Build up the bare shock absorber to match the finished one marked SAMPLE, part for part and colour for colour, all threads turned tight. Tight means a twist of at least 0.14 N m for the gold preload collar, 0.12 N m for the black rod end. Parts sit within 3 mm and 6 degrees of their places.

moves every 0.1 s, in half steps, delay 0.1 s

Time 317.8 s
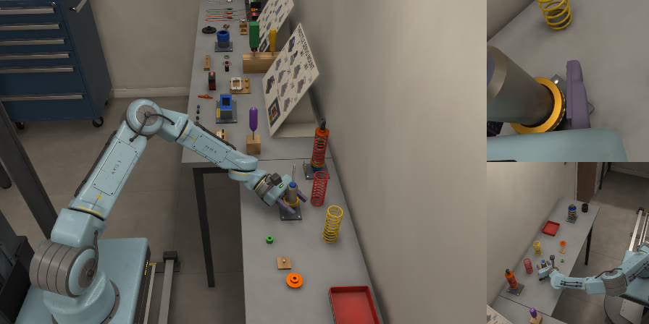C541 R533714441573534441438500422054e429650468

R453500521e457496514
R471500487
R508500462
R539500461
R545502478
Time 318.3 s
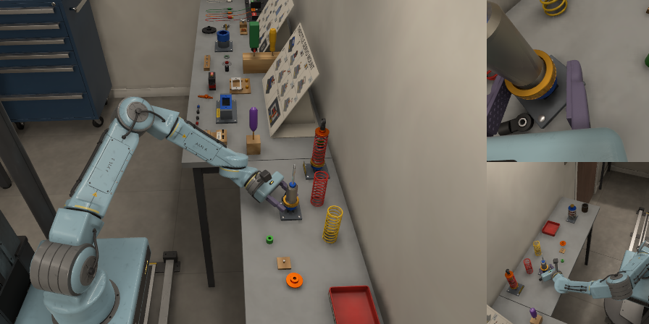C541 R527714444574534442439500421057e423650470

R528500510
R493500536
R461500537
R453500521
R471500487
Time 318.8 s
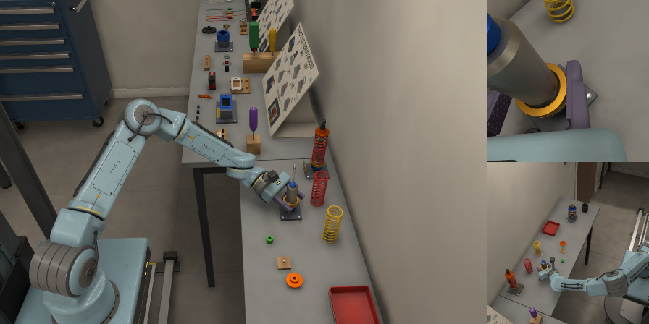C541 R531714444573534441437500422054e426650469

R508500462
R539500461
R543500478
R528500510
R493500536
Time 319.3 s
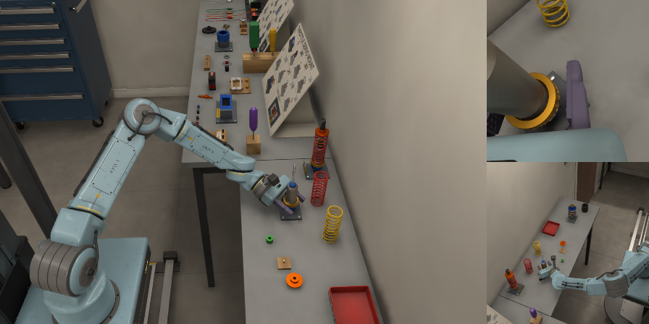C541 R533714441573534442438500422054e428650469

R461500537
R455500522
R471502487
R509500460
R539500461
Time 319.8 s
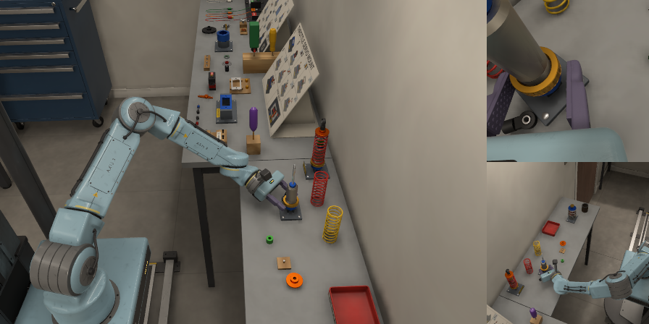C541 R526714445574534442438500422056e423649470

R545500478
R528500510
R492500538
R461502537
R455502522e457498514
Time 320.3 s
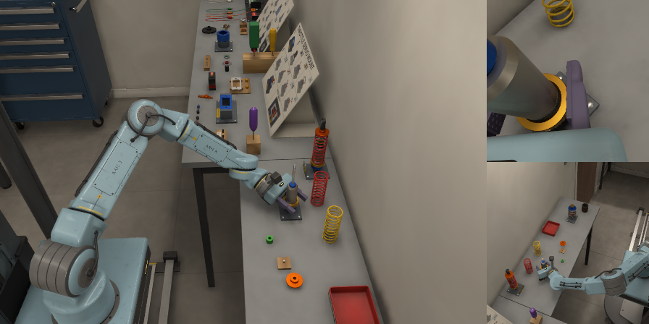C541 R533715443573534441437500422054e428650469

R471500487
R506500461
R539500461
R544500480
R528500510
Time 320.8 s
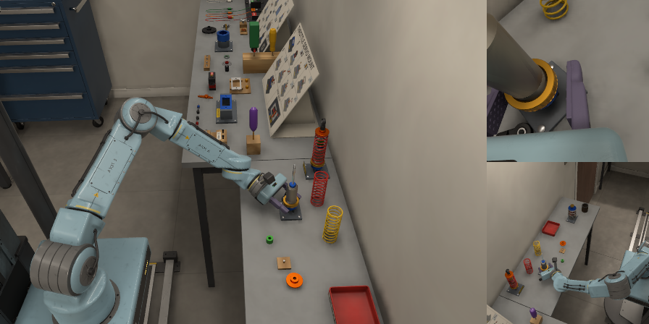C541 R530715442574534442438500421056e425650470

R493500536
R461500537
R457500518
R471500487
R508500462
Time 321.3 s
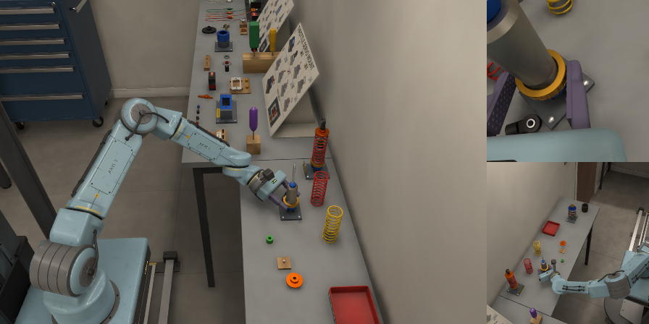C541 R527715446573534441438500422054e424650470

R539500461
R545500478
R529500509
R493500534
R462500540500500500492
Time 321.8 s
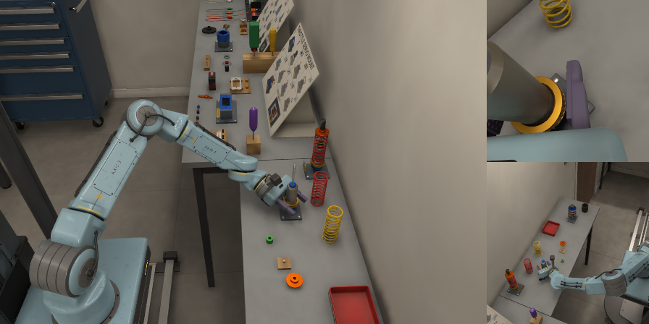C541 R534715442573534441438500422054e429651469

R470500528
R491500509
R502500501500500500500
hold
hold
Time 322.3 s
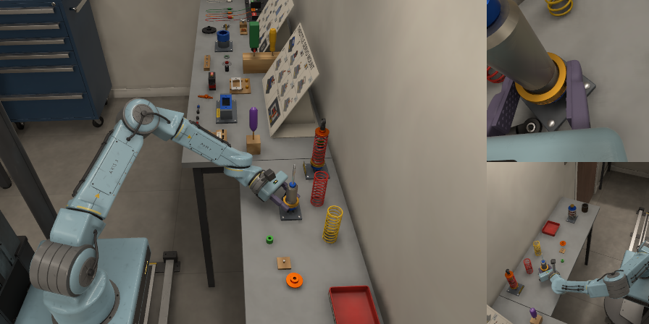C541 R529715446573534441437500422046e426650470

R502500501500498500494
hold
R502500501500500500493
hold
hold
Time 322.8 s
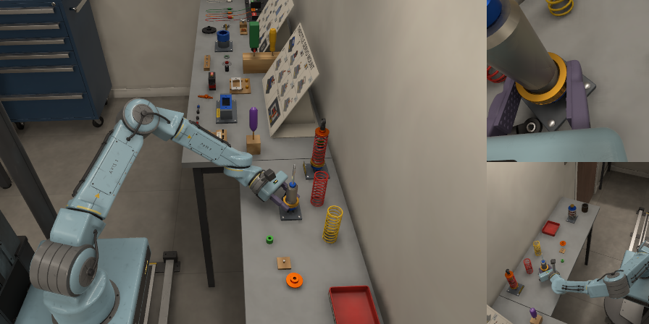C541 R529715446573534441437500422045e426650470

hold
R499500502500514500500
R495500502500530500500
R494500504500538500500
R493500506500536500500
R496500505502522501500
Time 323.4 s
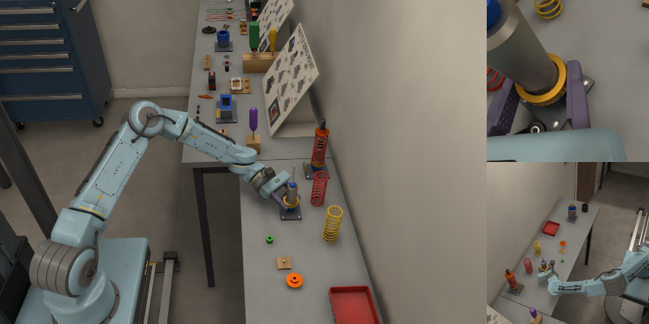C541 R529715446563534430426500433046e430652469

hold
hold
R502500501500502500510
R502500501500502500509
hold
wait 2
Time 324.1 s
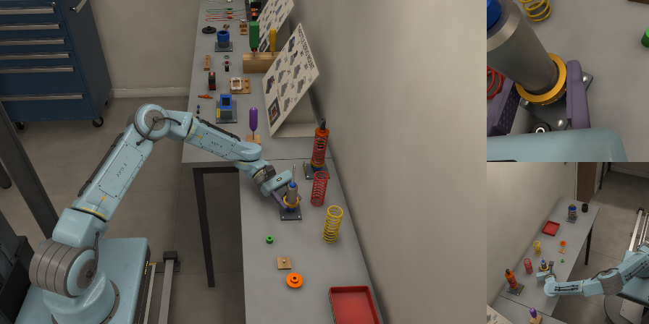C541 R528715446556535425420500440045e433653468

hold
hold
hold
R488494512
R477484522
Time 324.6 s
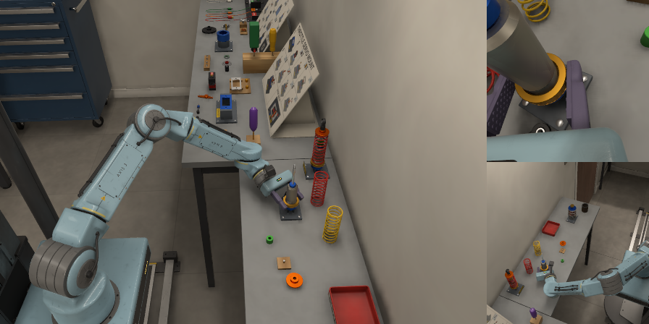C541 R528715446555535424419499441055e433653468

R474456530507500503500
R480428526516502507500
R487406514523502512500
R496398505527502514500e497404444
R501390498528502515500e500406436
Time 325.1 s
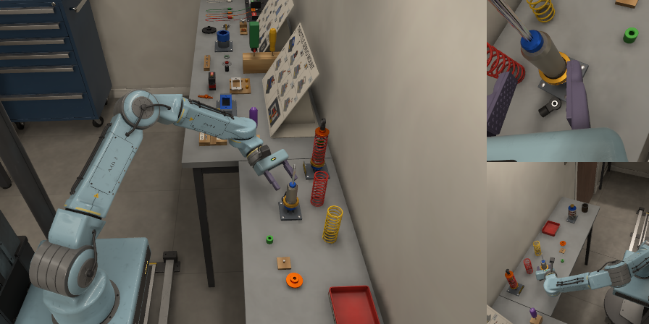C541 R522701453553545428419501441055e429639463

R498390495529504518500e505412430
R493398482535504520500
R486412463539504522475
R475444434538506523500
R468486414538506523500
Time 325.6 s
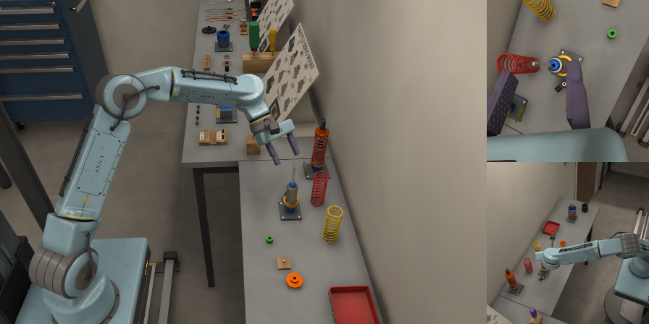C541 R520671447539576448417505445050e429614442

R467526411536506523500
R468552415532504521500
R474574436530504520500e515480447
R480590452532506521500e532496462
R491600472530506520500e549510474
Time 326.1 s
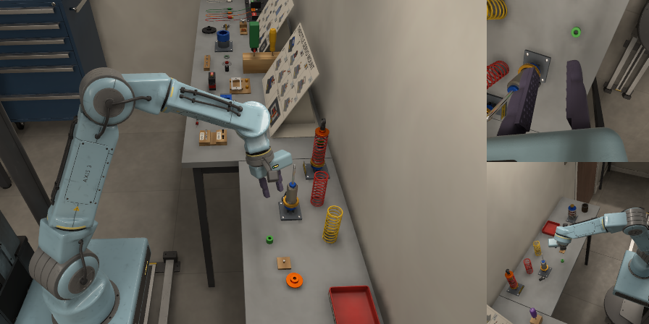C541 R512683426519595474413504451030e430600420

R496604485529506519500e560520483
R498602495527504519500e566528486
R498594499524504515500
R500572500517504510500
R500548500510502507500
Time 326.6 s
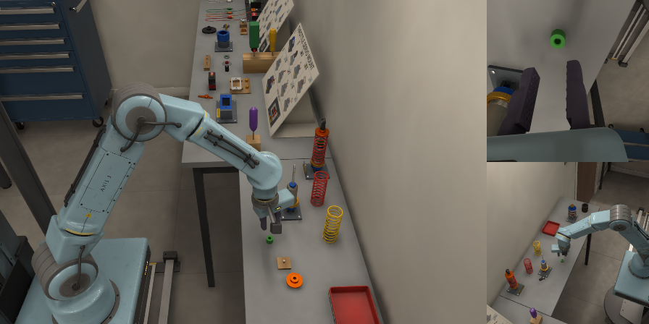C541 R511709423502600497410500455030e446606414

R499522502
hold
hold
hold
R501516498
R499534497
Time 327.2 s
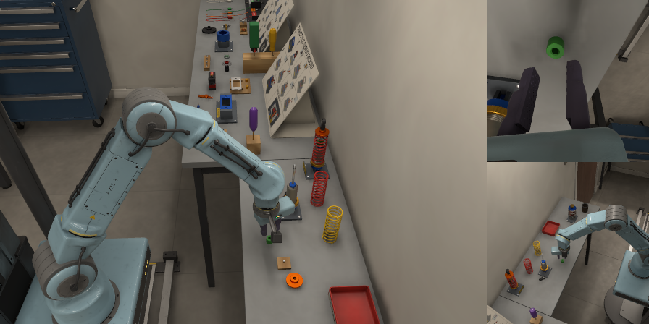C541 R511714423500600500410500456030e450608413

R499542497
R500534500500500500490
R505520502
R507508503
R505500502
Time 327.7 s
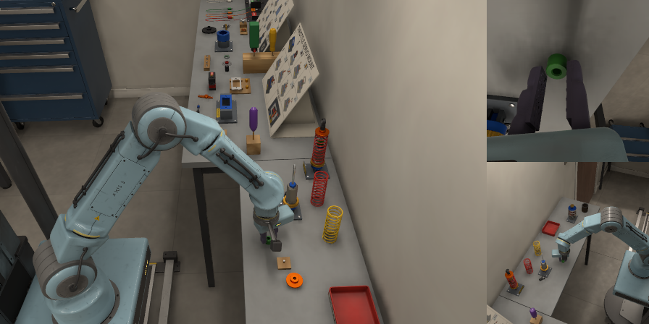C541 R511722423500600500410500456019e455612415

hold
hold
R500500500500500500480
hold
hold
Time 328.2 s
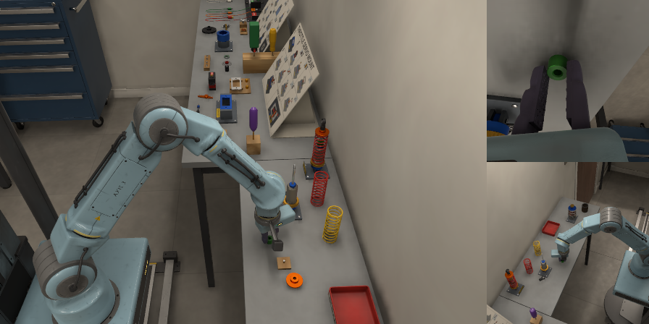C541 R512722423500600500410500456019e455612415

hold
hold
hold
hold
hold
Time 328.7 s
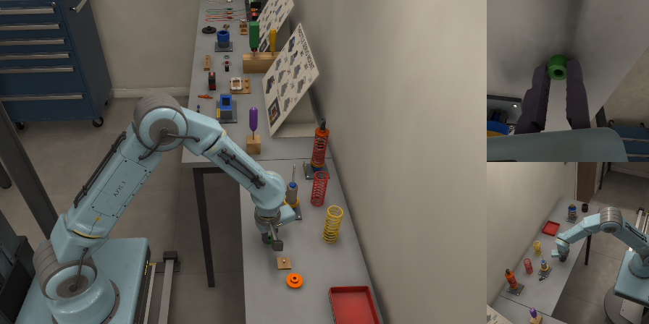C541 R512722423500600500410500456018e455612415

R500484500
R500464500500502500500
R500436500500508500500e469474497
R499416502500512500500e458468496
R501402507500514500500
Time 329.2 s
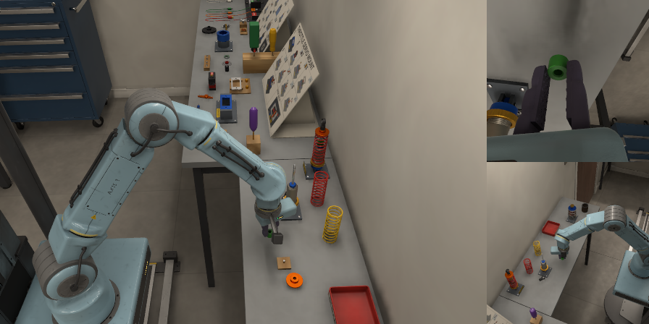C541 R512712423500600500409500459019e451609414

R505400509500516500500
R512400518499518502500
R517404530499520502500
R526412545500518500500
R532422556500518500500
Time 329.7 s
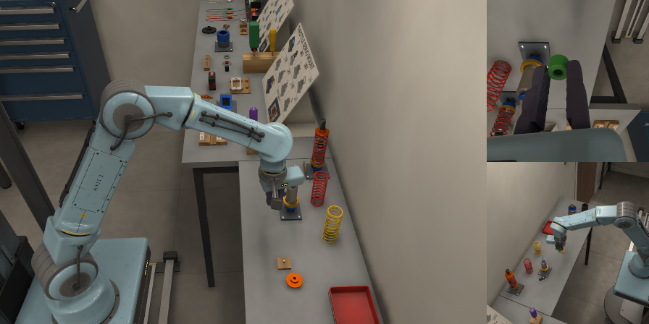C541 R515685428500600500403500475018e442602412

R539430565500518500500e518524534
R544442572500518500500e530536542
R545456575500518500500e540546542
R543470570500518500500
R530494551500514500500
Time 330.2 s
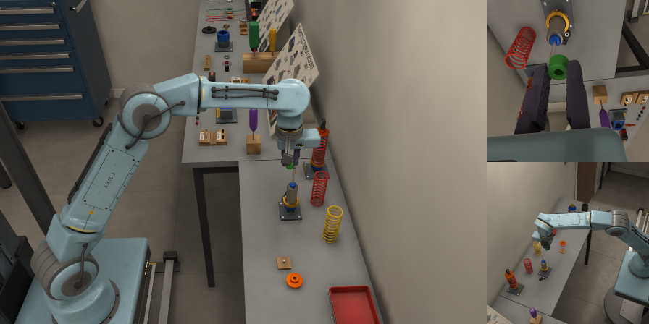C541 R526668447500600500400500492018e447609420

R515516526502508501500
R505518509502504501500
hold
hold
hold
R502512501
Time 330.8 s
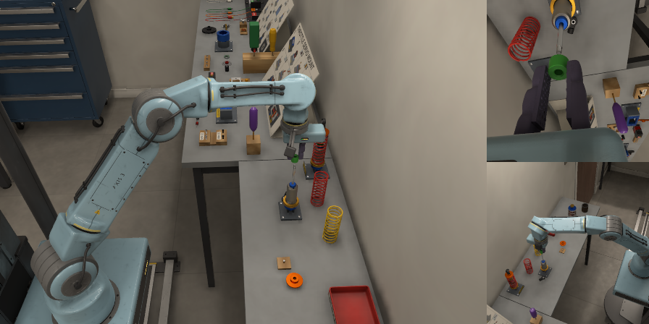C541 R529670452500600500400500498018e452615424

R502522501
R502526501
R500524500
R500526500
R500532500
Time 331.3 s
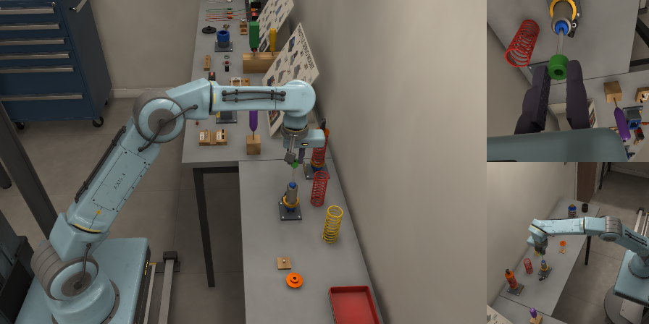C541 R529674452500600500400500498018e452616425

R500544500
R500552500
R500552500
R500546500
R500532500
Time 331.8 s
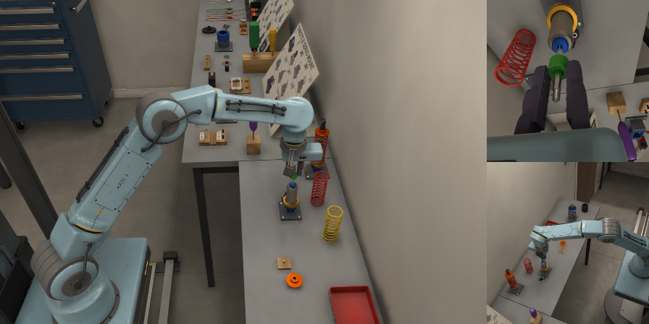C541 R529687452500600500400500498018e454618426

R500520500
R500510500e499504508
hold
hold
hold
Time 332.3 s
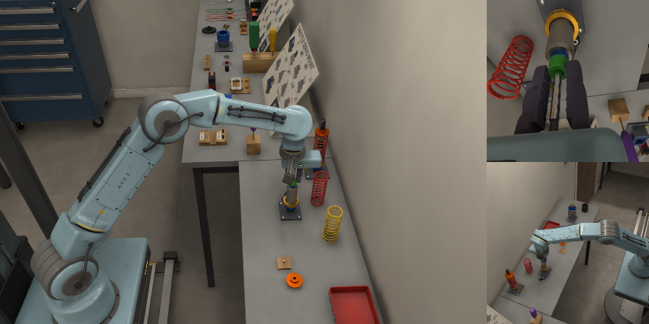C541 R529692452500600500400500498018e454619428

R500500500500500500510
hold
hold
hold
hold
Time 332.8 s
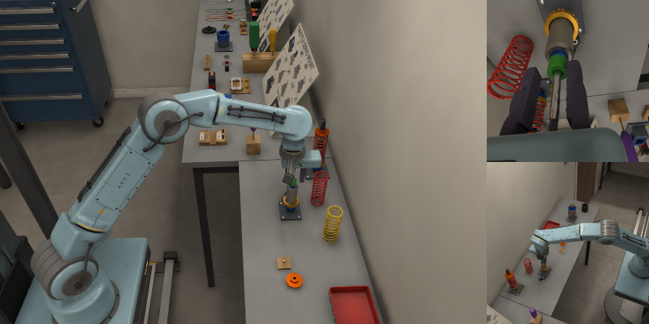C541 R529692452500600500400500498028e454619428

hold
R496484498
R494464499500500500523
R497434501501502498500
R506414505501508498500
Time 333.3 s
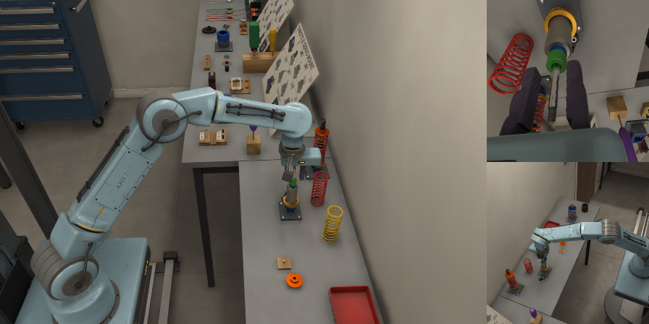C541 R528690452500600500400500498028e453617427

R523410517502526495500
R540426529506546492500
R559470544509566489500
R569518546512580488500
R569550546516586488500e540572538
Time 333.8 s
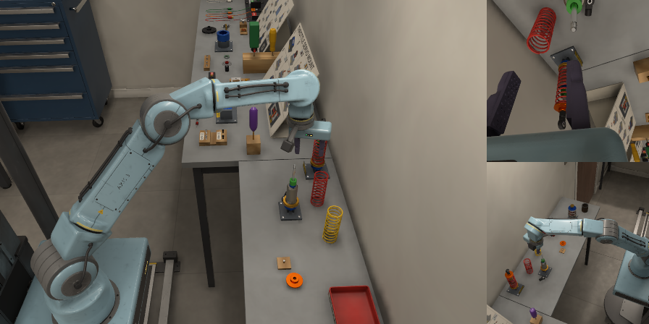C541 R534669456506600503403505523051e456621428

R559560540519586487500
R545564531520580489500
R533564519519570491500
R520552509514550493500
R506534505509526495500
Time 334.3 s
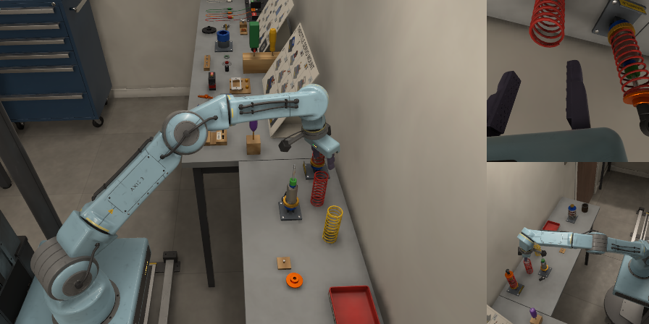C541 R551685467521597508452503588051e463635436

R502518501505512498500
hold
hold
hold
R500514500
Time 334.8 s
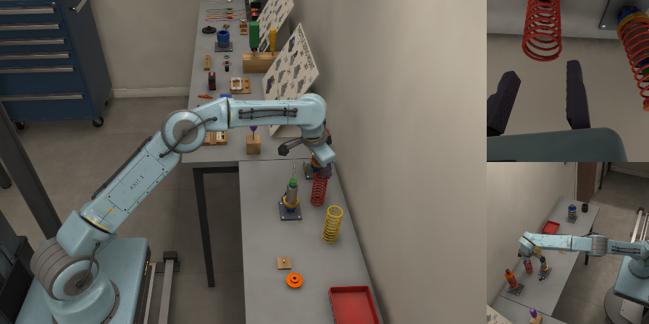C541 R551690468524597510464500593051e462636438

R500528500
R499542502
R497546501
R498542499
R500532500500500500490
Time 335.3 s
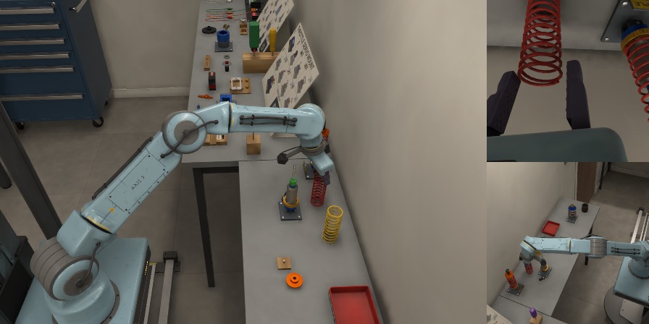C541 R551699468524597510464500593051e461638439

R502516496
R503504493
R503500493
hold
hold
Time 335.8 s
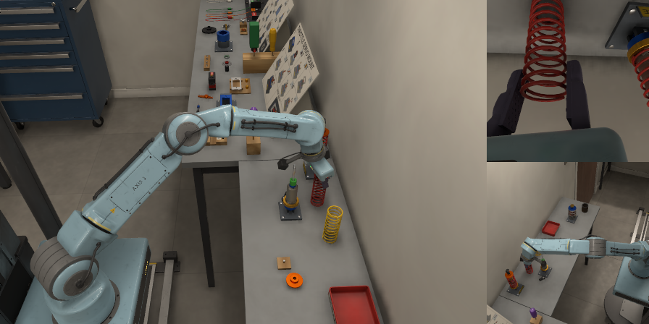C541 R552702466524597510464499593041e462639439

R500498500498500499490
R500498500498500499490
R500500500500500500490
R500500500
hold
hold
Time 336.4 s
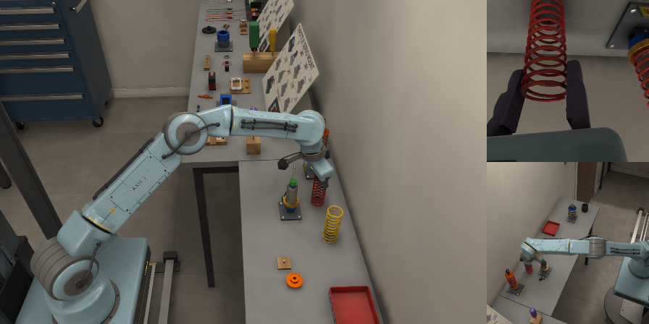C541 R552702466524597509464500593040e462639439

hold
hold
R500482500
R500460500e494490499
R500430500e494484493
R499408502e498480484
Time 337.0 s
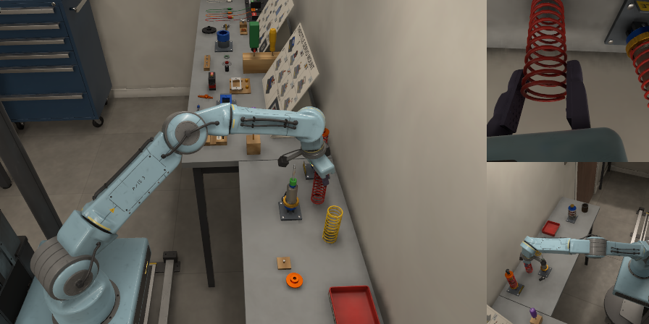C541 R552698466524597509464500593040e462638439

R501394498e506482476
R499392497e511488474
R496390498500496500500
R488394497500490500500
R474398489499482502500
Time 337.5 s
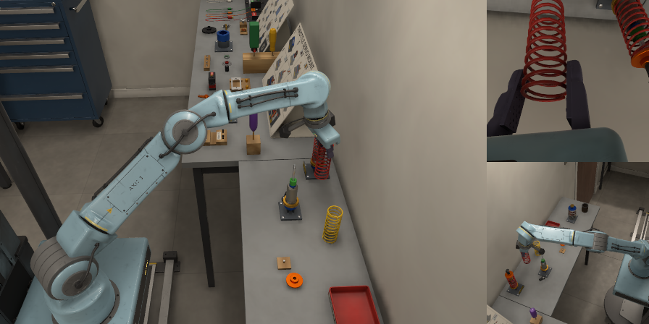C541 R551673466524597509464500593040e463633433

R458406481499472502500
R446432478499464502500
R440460478499458502500
R439478475499458502500
R439494470500450500500
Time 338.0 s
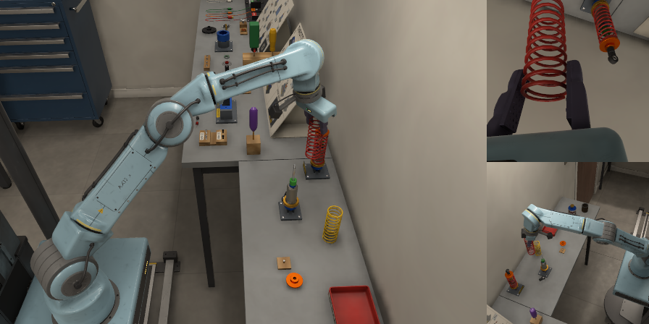C541 R540649462520597515439500579040e455619427

R436516467501438498500e436436467
R452548476501450498500
R478572490500478500500
R498572499
R503558499500500500500
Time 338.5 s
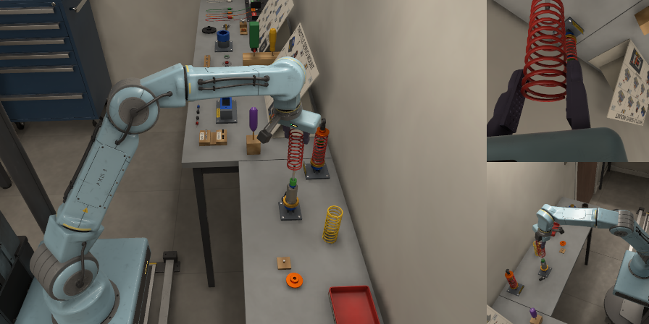C541 R527657455513597523412500548040e442606421

R499532497
hold
R500500500
hold
hold
R500508500
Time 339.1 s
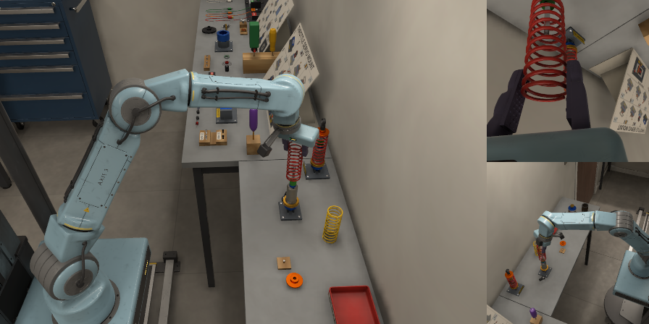C541 R527665455512597523412500548040e442607422

R500522500
R500532500
R500536500
R500538500
R501538498
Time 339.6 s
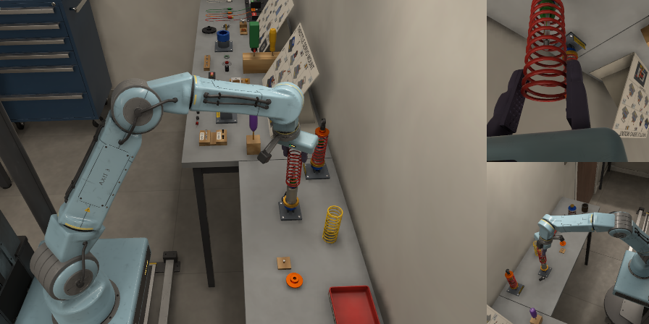C541 R527670455512597523412500548040e443608422

R501542498e505510513
R500552500
R499550502
R500538500
R500528500
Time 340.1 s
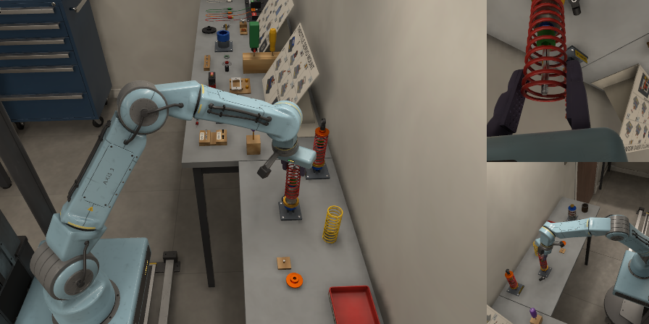C541 R527683455512597523412500548040e445610425

R500522500
R501512498
hold
hold
R500502500500500500510
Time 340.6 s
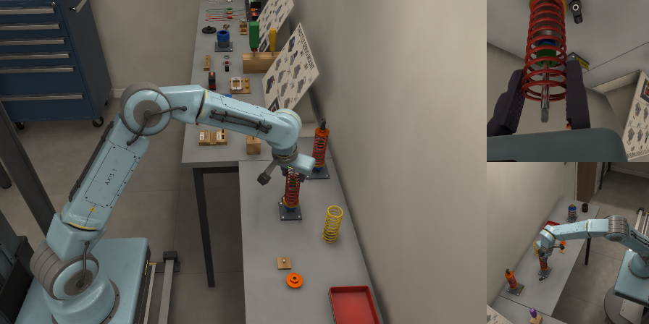C541 R527689455512597523412500548040e446611426

R500502500500500500509
hold
hold
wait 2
R497484503
R494466504
